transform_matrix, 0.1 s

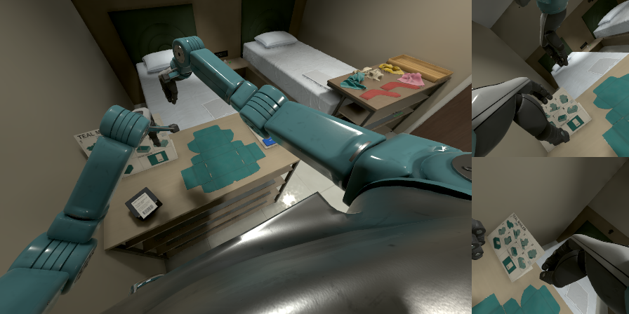R 675 -57 486, 5 17 -98, 93 36 11, 3, tips 16 35 125, 21 52 126, 4 54 126. L 548 41 460, 28 0 -96, -96 0 -28, 72, tips 15 -3 125, 21 -91 126, 4 -91 125. Base. Head -27 53. Camera 80 -33 838, 53 -27 -80, -45 -89 0
right matrix: -0.374 0.926 0.047 0.675 0.917 0.362 0.167 -0.057 0.138 0.106 -0.985 0.486; gripper: 0.003; thumb: 0.016 0.035 0.125; index: 0.021 0.052 0.126; middle: 0.004 0.054 0.126
left matrix: -0.002 -0.961 0.276 0.548 -1.000 0.002 -0.002 0.041 0.002 -0.276 -0.961 0.460; gripper: 0.072; thumb: 0.015 -0.003 0.125; index: 0.021 -0.091 0.126; middle: 0.004 -0.091 0.125
base: 0.000 0.000 0.000
head: -0.470 0.930

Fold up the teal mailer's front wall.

right matrix: -0.374 0.926 0.048 0.674 0.917 0.362 0.168 -0.058 0.138 0.106 -0.985 0.486; gripper: 0.000; thumb: 0.015 0.040 0.125; index: 0.021 0.050 0.126; middle: 0.004 0.050 0.126
left matrix: -0.002 -0.961 0.277 0.547 -1.000 0.002 -0.002 0.040 0.001 -0.277 -0.961 0.460; middle: 0.004 -0.090 0.125
base: -0.006 -0.016 0.000
